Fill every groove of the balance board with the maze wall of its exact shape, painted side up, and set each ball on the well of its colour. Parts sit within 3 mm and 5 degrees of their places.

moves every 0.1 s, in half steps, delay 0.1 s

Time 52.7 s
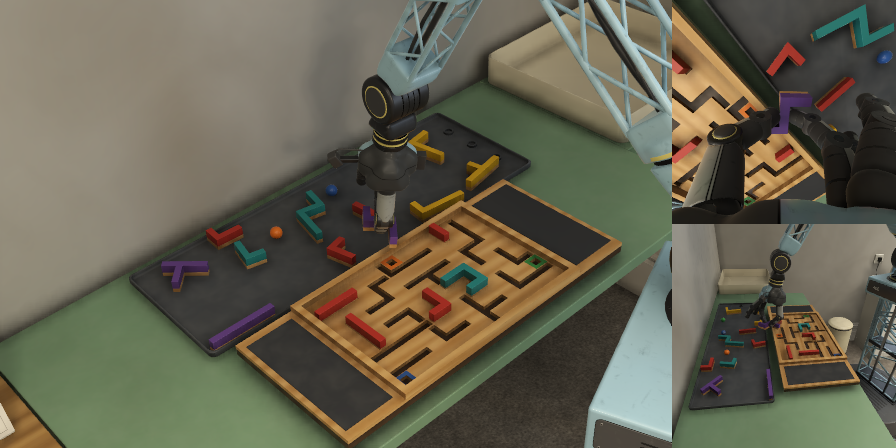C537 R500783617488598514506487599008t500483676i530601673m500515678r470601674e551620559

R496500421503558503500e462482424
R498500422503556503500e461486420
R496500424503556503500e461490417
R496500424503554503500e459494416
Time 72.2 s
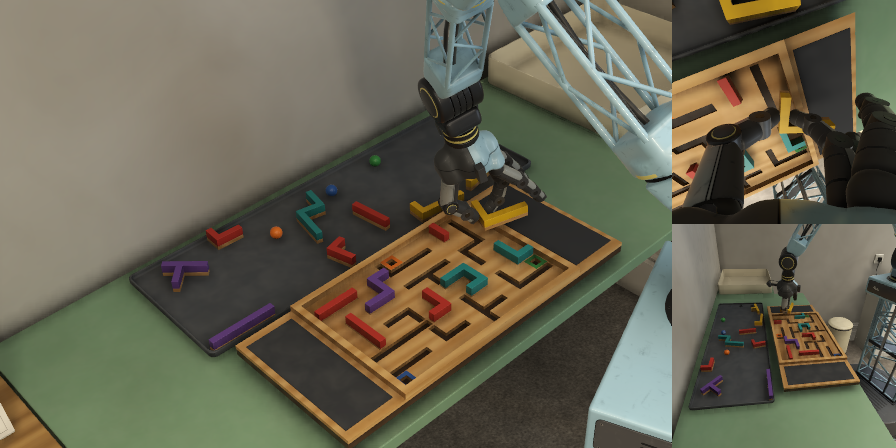C537 R545784619520597514591476534009t500483676i530600674m500515678r470603673e538621544

R531498385503462494500
R527500401501468496500
R520500425501476496500
R514504455501486499500
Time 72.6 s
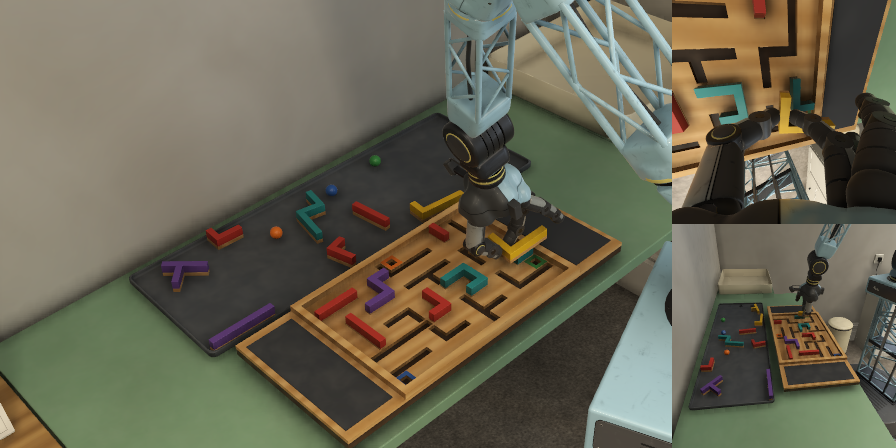C537 R551784595518596522578473556009t500483676i530600674m500515678r470603673e540614529

R505508477501494499500
R503508494499498499500
R500504500
hold
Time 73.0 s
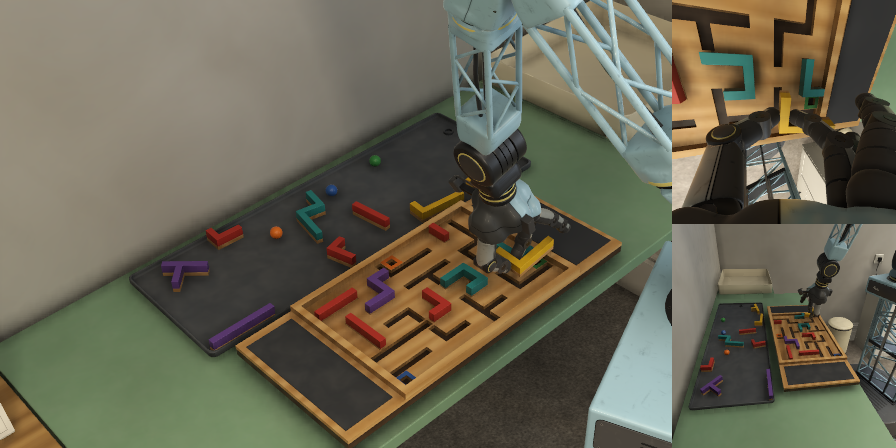C537 R553785589517595524574471561009t500483676i530600674m500515678r470603673e539613526

hold
hold
hold
hold
hold
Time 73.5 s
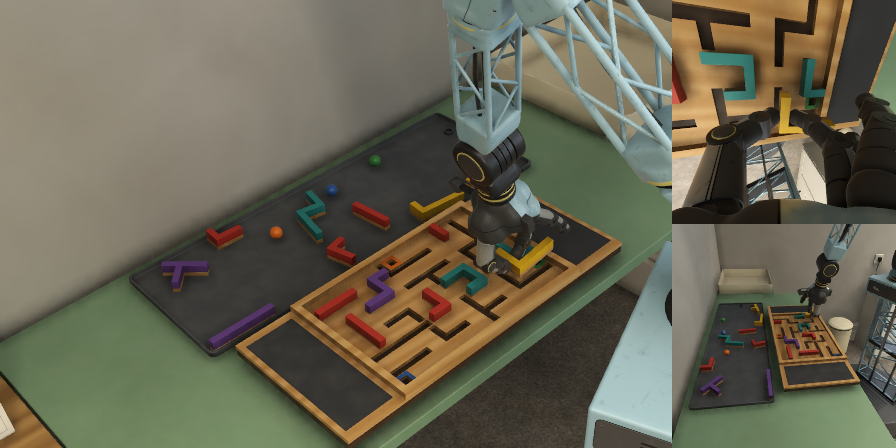C537 R553785589517596524574471561009t500483676i530600674m500515678r470603673e539613526

R499512499501502496500
R499524499503502491500
R496526499
R499520501
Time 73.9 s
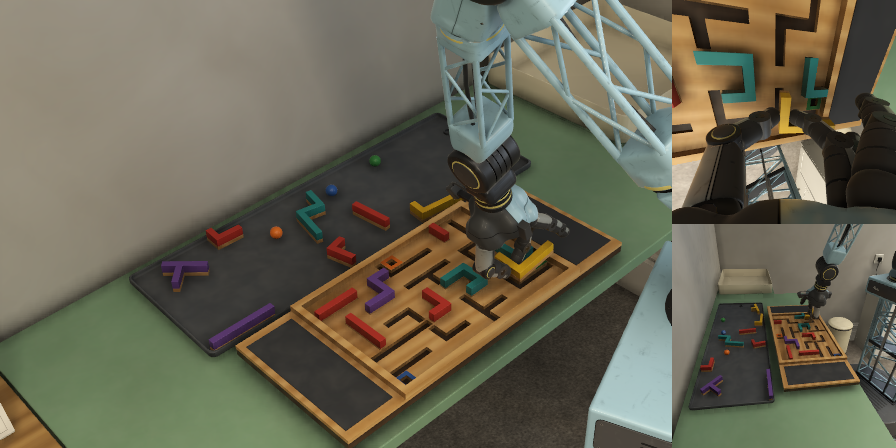C537 R553789588521595524573468561009t500483676i530600674m500515678r470603673e534616525

R503514503
R501512501
R500508497
R503504494
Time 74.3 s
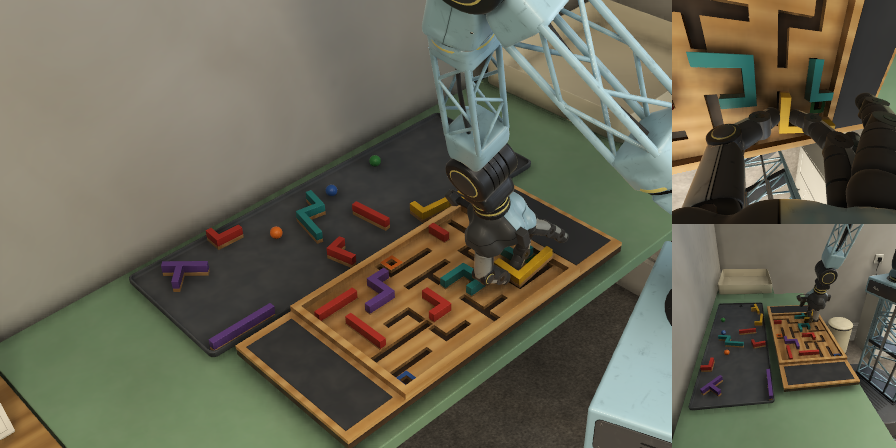C537 R553792589521595525573468561009t500483676i530600674m500515678r470603673e531620526

R501502493
R499502496
R500502500494500503500
R501502504487500507500
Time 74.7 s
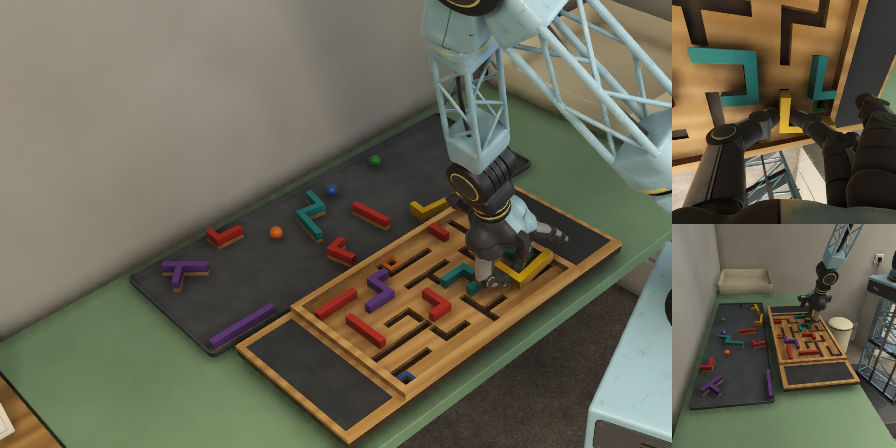C537 R553792588521595524573468561009t500484675i530600674m500516678r470603673e530620526

R504504507482500510500
R504502507482500510500e568480577
R503502506482500510500t500503499r500499500e563484570
R501502504486500509500t500501500m500497499
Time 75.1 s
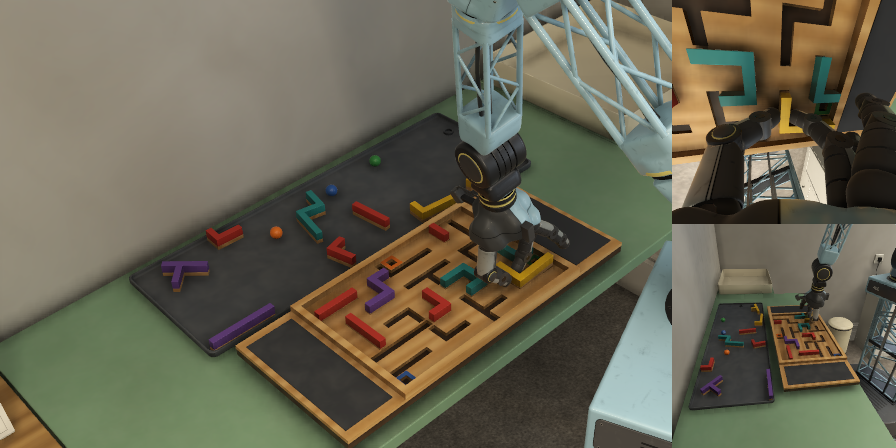C537 R553793589515598513574480564009t500484675i530600674m500516678r470603673e541616539

R501502504489500506500t500499500m500501500r500501500
R501500501
R500500500497500503500t500499500
Rt500498500m500500499r500499500
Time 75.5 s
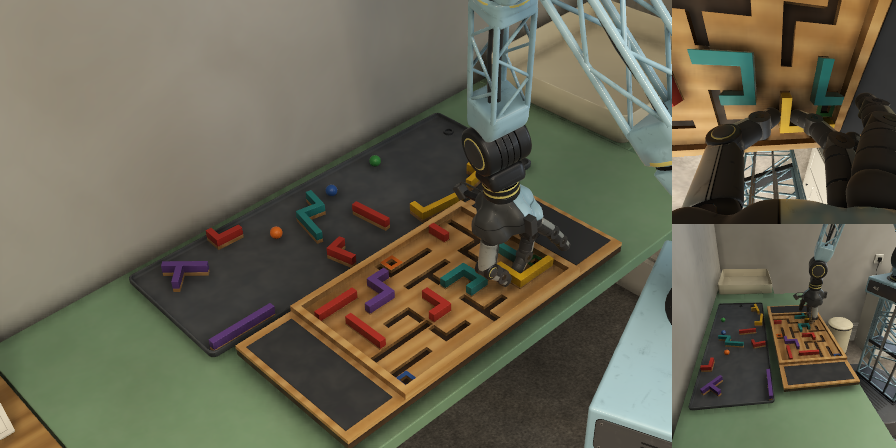C537 R553793589512599507575487565011t500483675i530600674m500518678r470604672e549615547

Rt500497500m500502500
Rt500497500m500502500
Rt500497500
hold
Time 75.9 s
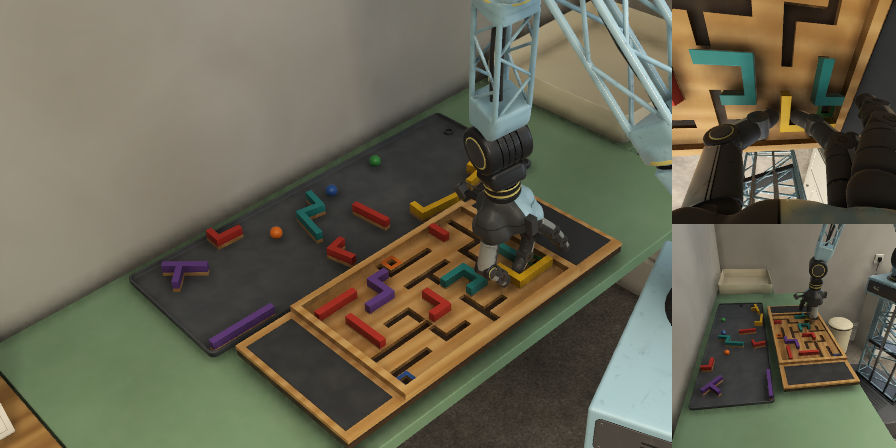C537 R553793589511599507575487565015t500480675i530600674m500519678r470603673e550614548

Rt500498500
hold
R500492500
R500480503
R493472513i500509495r500508495
R485472527t500499501i500517490m500501500r500515490
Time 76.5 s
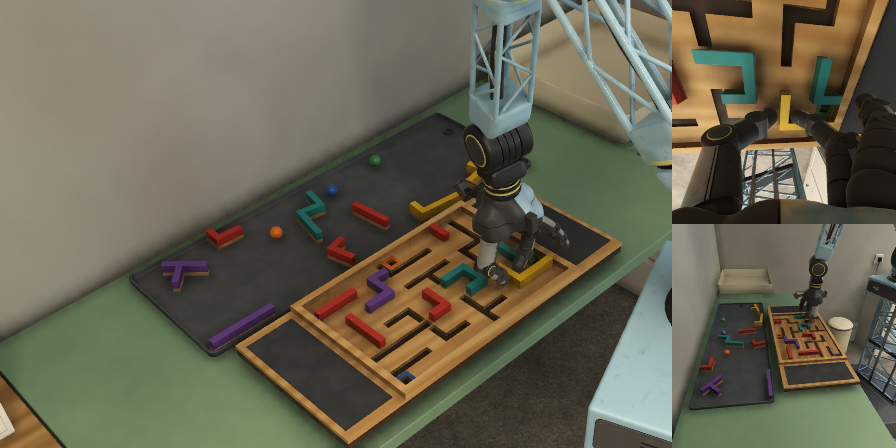C537 R553791589511599507575487565017t500479675i530600674m500519678r470603672e551613547

R470482551500502500500t500498501i500519488r500516489
R456492571499504501500i500514490m500501500r500513491
R445500591499506501500t500499500i500508493m500501500r500508494
R439502603500506503500r500504496
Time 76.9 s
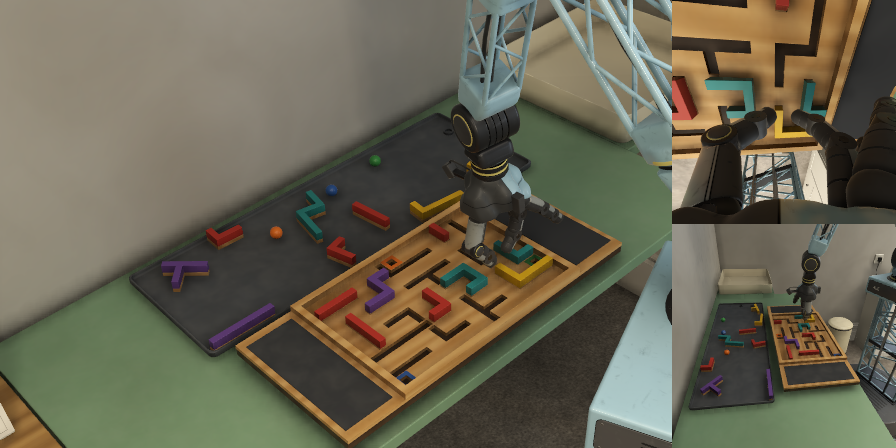C537 R548787599511599506576488564019t500477676i530620662m500520678r470620661e551613547

R436500608500506503500i500503497r500502498
R435500610500504503500i500505496
R435500610500504503500
R435502607501506504500
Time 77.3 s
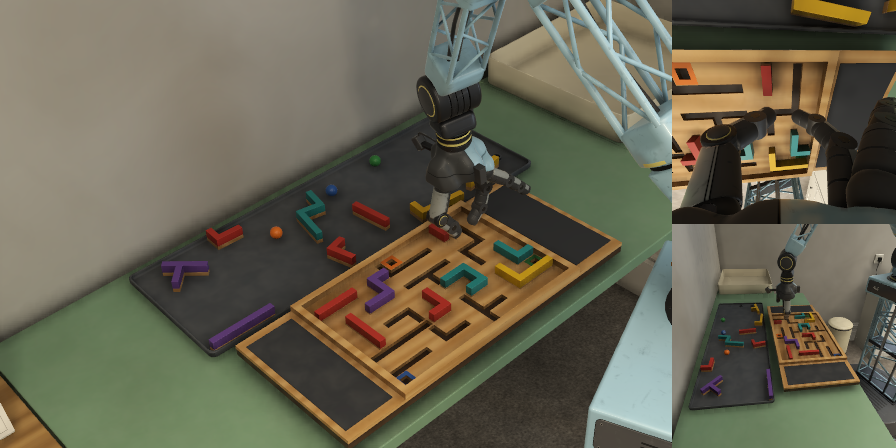C537 R535787621510599505579489561020t500477676i530621660m500521678r470624657e546622556

R436504603
R442510597503504503500
R454520578500504503500e486552545
R467530557500504503500e491548541
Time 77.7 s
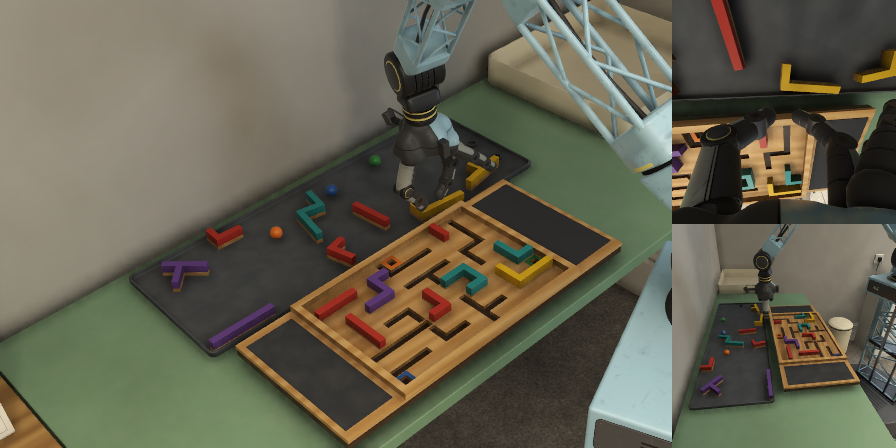C537 R522788642508600505581490558020t500477676i530625657m500521678r470624657e540633565

R482528533e495534528
R490522516
R497512503
hold
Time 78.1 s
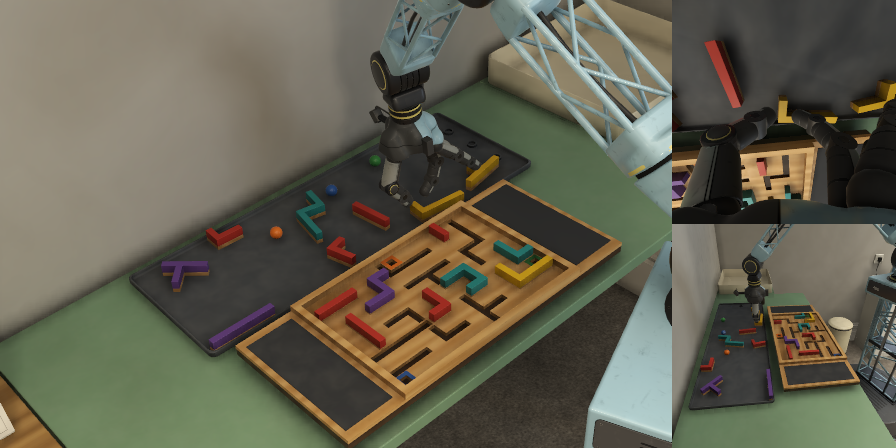C537 R517793651508600504582491557020t500477676i530625657m500521678r470624657e539641572

R501500499
hold
hold
R500508500
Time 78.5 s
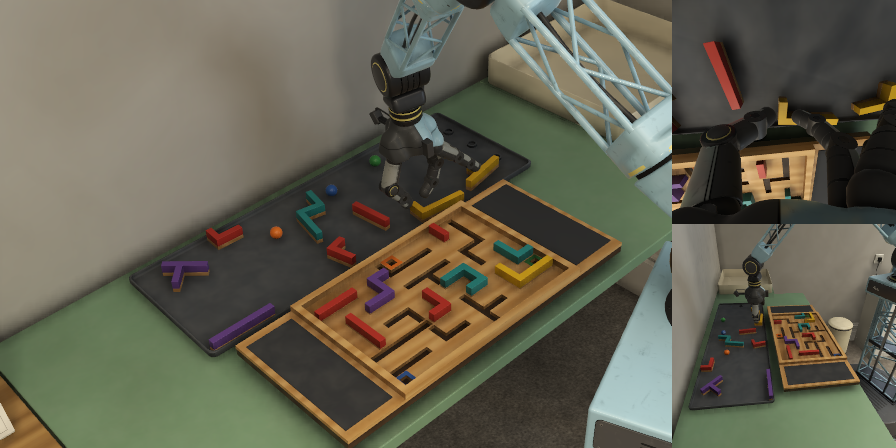C537 R517794651507600505582491557020t500477676i530625657m500521678r470624657e539641572

R501518499
R501524499500502500500
R501524499t500502500m500498500
R500518500t500505500m500495500
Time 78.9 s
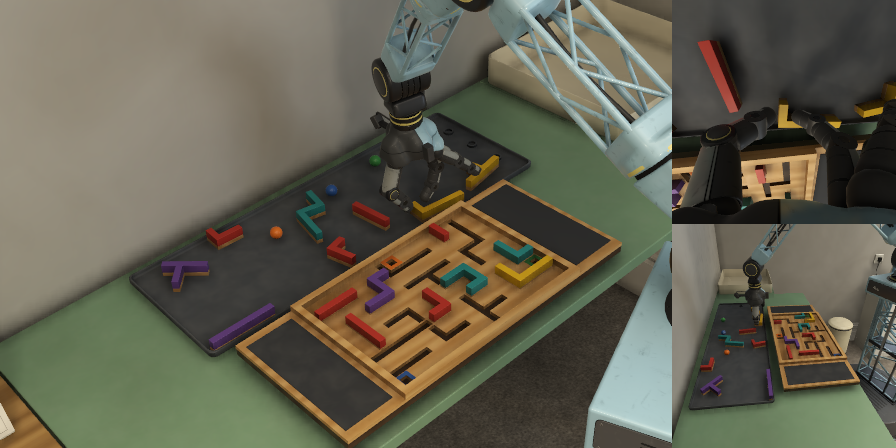C537 R517797650507600504582491556020t500477676i530625657m500521678r470624657e538643573

R500512500m500495500
Rt500505500m500495500
Rt500505500m500495500
Rt500501500m500499500
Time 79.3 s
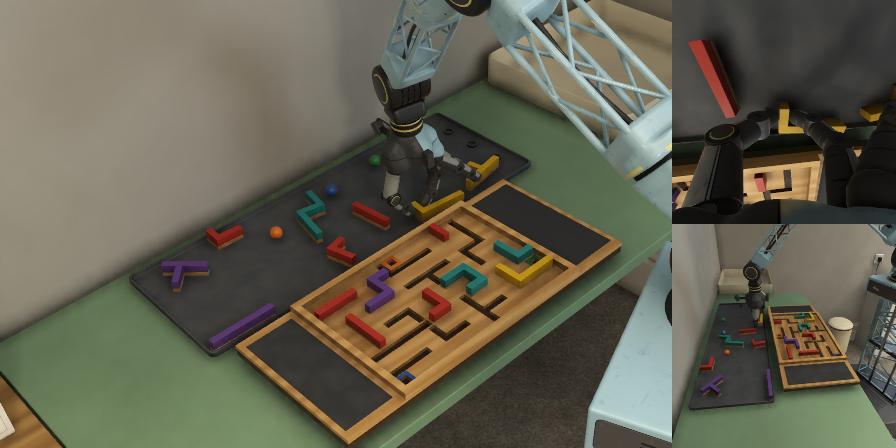C537 R517800651507600505582491556011t500481676i530625657m500516678r470624657e537645574

Rt500502499i500498502m500495498r500498502
Rt500504498i500494505m500492496r500493506
Ri500493506r500493506
R500498500t500505498i500493506m500492497r500492506
R496488490501500499500i500492506r500492506
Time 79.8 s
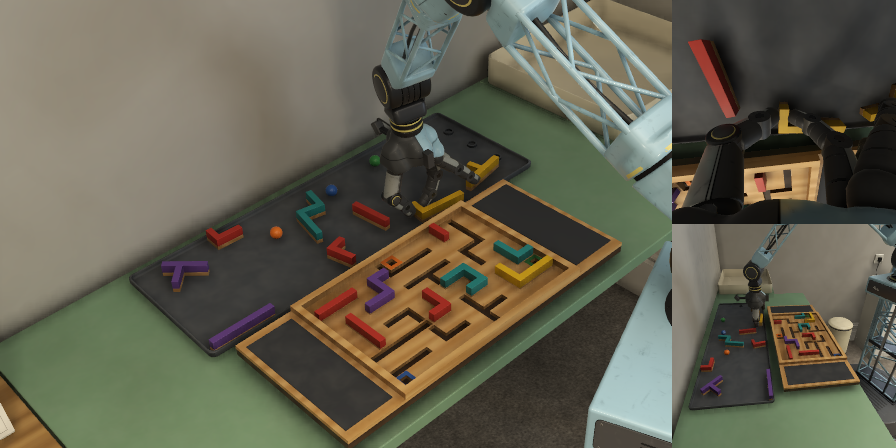C537 R517800650507600505582491556009t500482676i530620661m500515678r470619662e537645574

R491472477501498499500i500492506r500492506
R480450452501496496500r500492505
R472434431503496491500i500494504r500493504
R462438407503494489500
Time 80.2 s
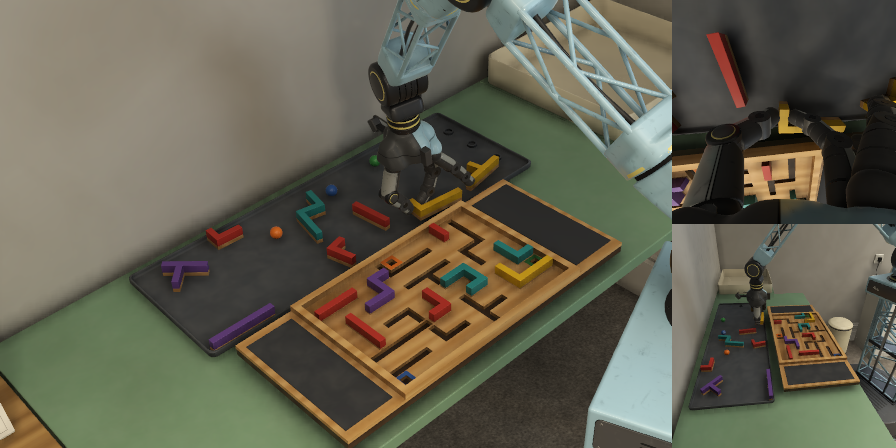C537 R515794646508600505582490557009t500483676i530612668m500515678r470610669e536640568

R456452390503492486500r500494503
R455476383503492483500i500497502r500494503
R453492385503492483500
R456500390503492486500
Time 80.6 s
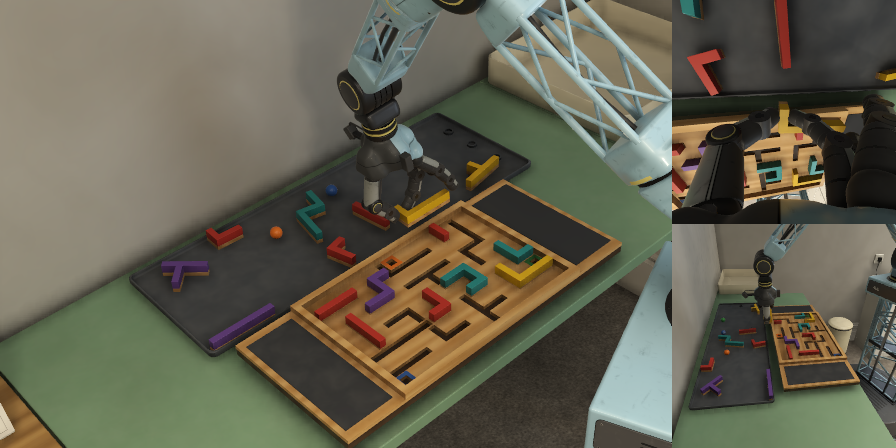C537 R507784625516598508578482560009t500483676i530607670m500515678r470602672e529632548

R462500404503494489500
R472500425503496491500
R478502448501496493500
R488506472
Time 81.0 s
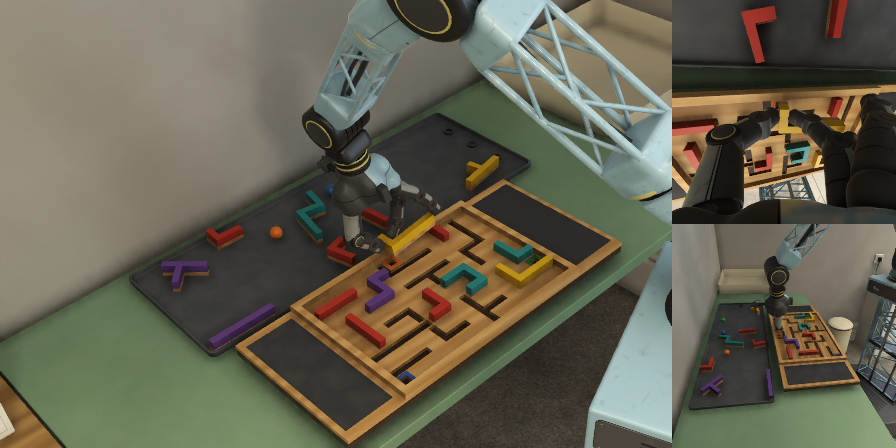C537 R499784605524596512573474563009t500483676i530606671m500515678r470600673e521631531

R497508489e496504501
R501506499e500502508
Re500500506
hold
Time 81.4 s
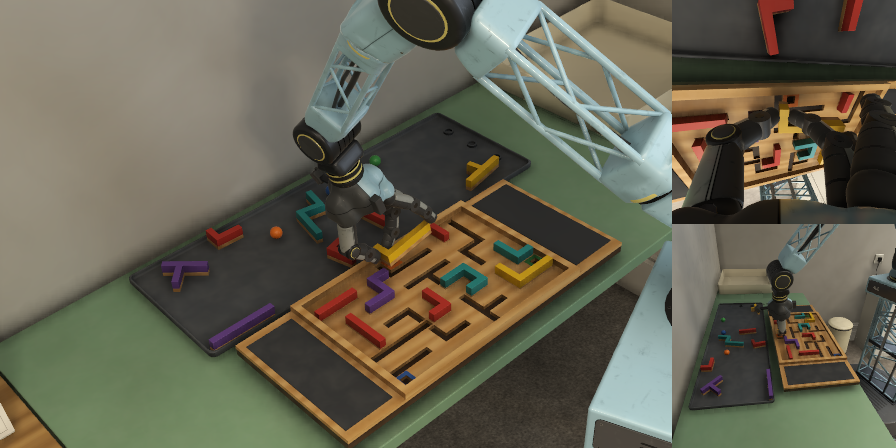C537 R498786601525596512572473564009t500483676i530606672m500515678r470600673e520631529

hold
hold
R500500500
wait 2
R497510500500500497500
R497520500499502496500
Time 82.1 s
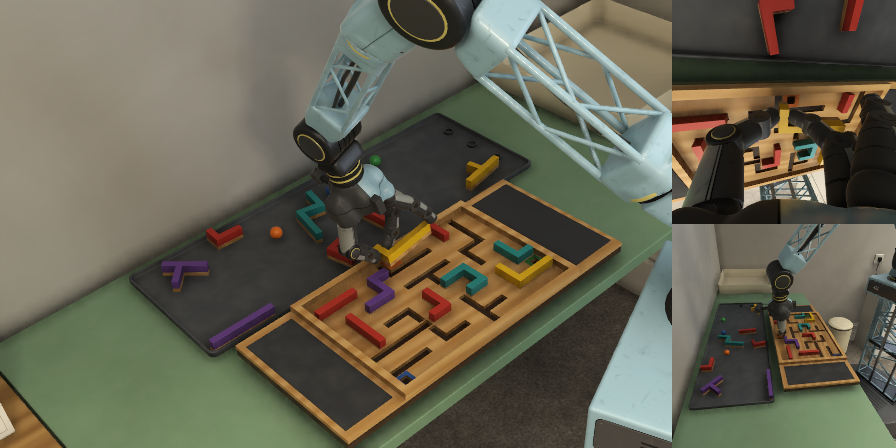C537 R498786601525596512572473564009t500483676i530606672m500515678r470600673e520631529

R499524499
R501518501
R503514500
R500512500
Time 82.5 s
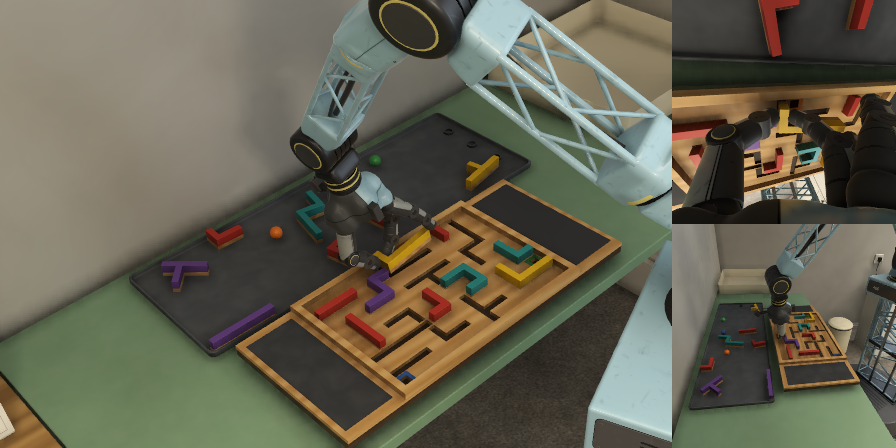C537 R498790601527596511572472563009t500483676i530606672m500515678r470600673e517635530

R497508503
R496502504
R496502501
R496504499500500503500
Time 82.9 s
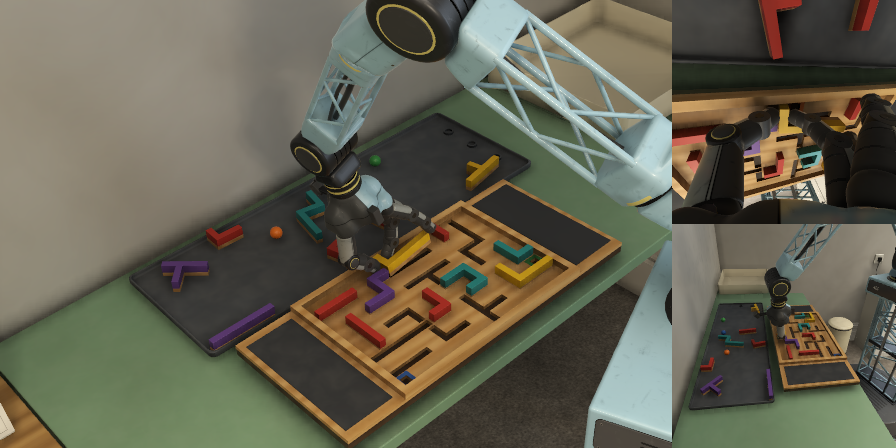C537 R497792602527596511572472563009t500483676i530606672m500515678r470600673e516636531

R499502499497500509500
R504502501495500517500
R507504504492500523500
R509502503490500524500t500503499m500494498
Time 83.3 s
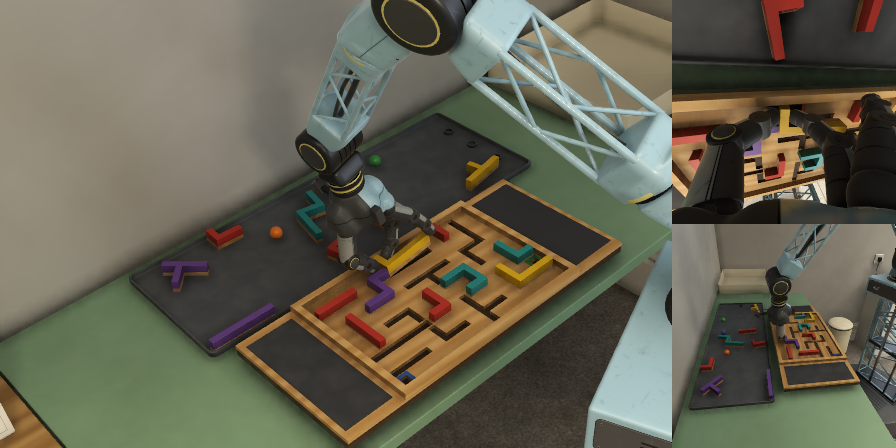C537 R497792602522597509574477564009t500483675i530606672m500515678r470601673e519634534

R506500503493500518500t500501500m500498500
R504500501496500513500t500499500m500501500
R500500500
Rt500499500
